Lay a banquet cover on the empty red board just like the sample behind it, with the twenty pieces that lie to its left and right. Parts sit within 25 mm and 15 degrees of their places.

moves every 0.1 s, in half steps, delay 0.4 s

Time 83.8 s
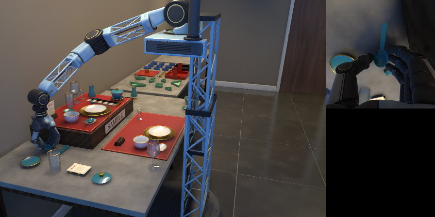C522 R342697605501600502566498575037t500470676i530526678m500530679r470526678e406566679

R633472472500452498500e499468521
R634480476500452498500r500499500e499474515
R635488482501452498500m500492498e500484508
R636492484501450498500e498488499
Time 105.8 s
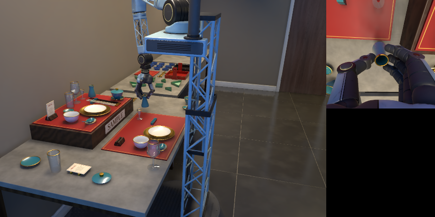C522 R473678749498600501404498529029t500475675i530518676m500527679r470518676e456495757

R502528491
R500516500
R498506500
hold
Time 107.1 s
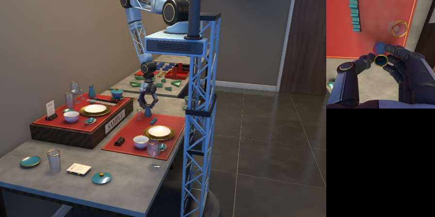C522 R477688734499600501404498529030t500473676i530518676m500527678r470518676e448509755

R500484500t500491500i500512501m500508500r500513501
R500468500i500511501r500511501
R500460500t500496500i500507501m500503500r500507501
R500462500m500500501
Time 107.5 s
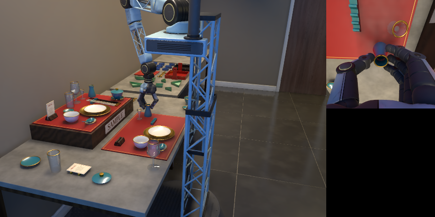C522 R477688734499600501404498529036t500470676i530523677m500530678r470523676e448509755

R500476498m500499500
Ri500501500r500501500
R500500500
hold
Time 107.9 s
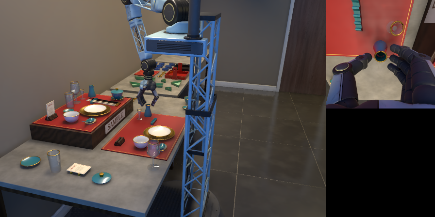C522 R477681734499600501404498529048t500464676i530533678m500535678r470533678e449501754

R500498502500502500500t500502500i500498500m500498500r500499500
R500492516500508502500t500505500i500495500m500495500r500495500
R496488536500516502500t500509500i500491500m500492500r500492500
R490490570501530504500t500511500i500490500m500490500r500489500
R482498597501542504500t500512500i500489500m500489500r500489500
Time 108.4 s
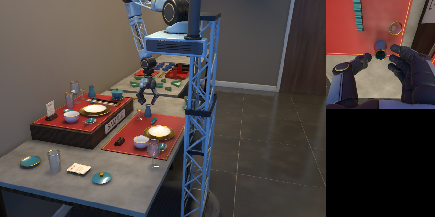C522 R477680734499600501404498529047t500463676i530534678m500534678r470534678e450500754

R474506613503552503500t500502500i500499500m500499500r500499500
R463510620503556505500t500505498i500498499m500497499r500498499
R450514617503560505500t500502500i500498500m500498500r500498500
R443516613505562505500t500504500i500496500m500495500r500496500
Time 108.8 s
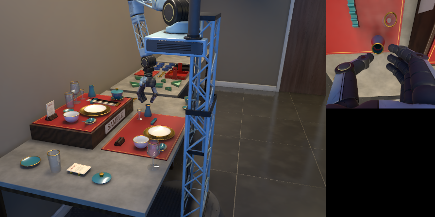C522 R476678742497600502408497540033t500471676i530526678m500527678r470527678e456496758

R430518603505562505500t500503501i500496501
R419518598507562502500t500501500i500500501m500499500r500501500
R410518588507562502500t500504498i500498499m500498499r500498499
R401518577507560502500t500501500i500498499m500499500r500498500
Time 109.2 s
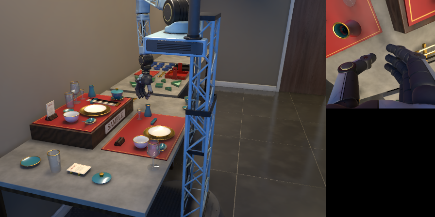C522 R467680768496600505436494576021t500477675i530521678m500521678r470522678e469496765

R401518565507556502500t500502499m500499500r500499500
R402516555508550500500t500505499i500497500m500498500r500498500
R406514543508544498500t500508497i500495499m500496499r500497499
R412512536506540499500
